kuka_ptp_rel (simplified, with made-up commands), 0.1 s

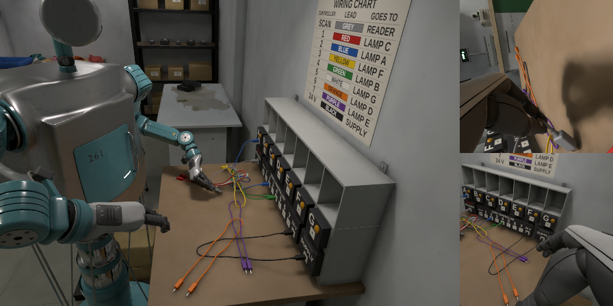R joints 69 83 -64 129 111 -46 10, 362 -199 295, -24 46 -85, 82 57 8, 96, tips 15 -12 123, 21 106 124, 4 106 125. L joints -42 27 21 122 -92 42 50, 296 326 48, 75 10 -65, -13 99 0, 0, tips 12 -42 125, 18 -50 125, 7 -45 63. Torso joints 357. Base. Camera 683 -537 692, -30 84 -46, 93 36 3

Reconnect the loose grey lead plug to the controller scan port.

L: PTP_REL {A1 -0.56, A2 -0.21, A3 -0.39, A4 -0.03, A5 -0.76, A6 -0.16, A7 0.24}
